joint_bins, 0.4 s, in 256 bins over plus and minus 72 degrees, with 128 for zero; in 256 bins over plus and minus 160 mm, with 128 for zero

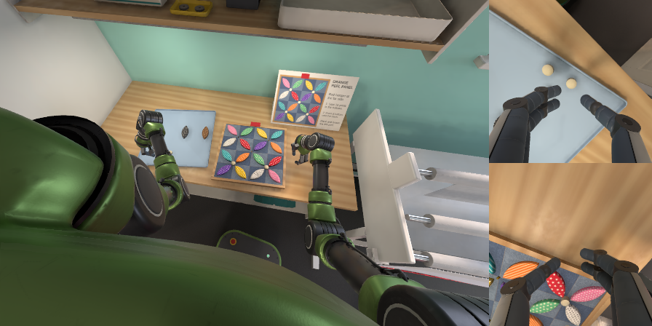R joints -12 16 83 21 -65 147, 611 -70 83, 0 0 -100, -74 -67 0, 29, tips 0 -24 145, 12 23 146, -12 23 147. L joints 45 18 81 -40 -97 -95, 382 619 81, 0 0 -100, -72 70 0, 29, tips 0 24 145, 12 -22 146, -12 -23 147. Torso joints 695. Base. Camera 94 24 882, 43 16 -89, 35 -94 0

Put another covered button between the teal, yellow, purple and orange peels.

128 128 128 128 128 128 60 128 128 128 128 128 128 128 128 128 128 128 115 128 138 136 60 128 128 128 128 128 128 128 128 128 128 128 128 128
